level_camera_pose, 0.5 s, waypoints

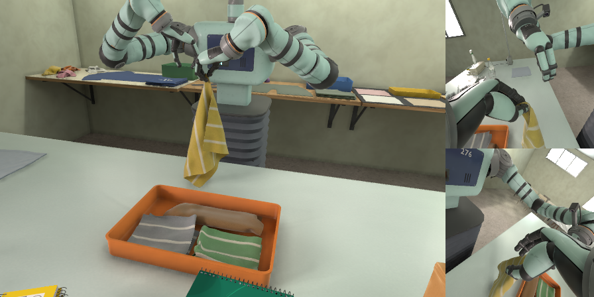R -107 88 907, 5 97 22, 99 -2 -12, 29, tips 12 19 104, 18 61 105, 3 61 106. L -40 116 831, -9 80 60, 99 -1 15, 0, tips 15 -40 102, 19 -46 105, 6 -42 104. Base. Camera 470, 1 37 93, 100 -3 0
R473522477505597522599498488029t500500500i500500500m500500500 L490529458491580560599499515000t500500500i500500500m500500500 B500500500

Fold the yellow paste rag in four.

R464524479520594527591492460030 L490527458490588547598499522000t502472482i497522488m498509495
